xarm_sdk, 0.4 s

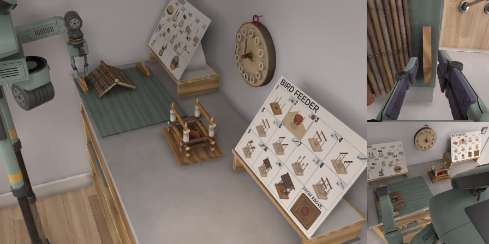R 446 364 96, 0 -1 -100, -100 -6 0, 32. Base. Camera 233 -1357 982, 32 76 -57, 92 -38 1
arm.set_servo_cartesian([446.3, 364.1, 96.3, 180.0, -0.4, -86.6])
arm.set_gripper_position(228)
base.move(0.0, 0.0, 0.0)

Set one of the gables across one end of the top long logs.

arm.set_servo_cartesian([447.3, 364.5, 88.1, 180.2, 0.2, -86.1])
base.move(0.0, 0.1, 0.0)
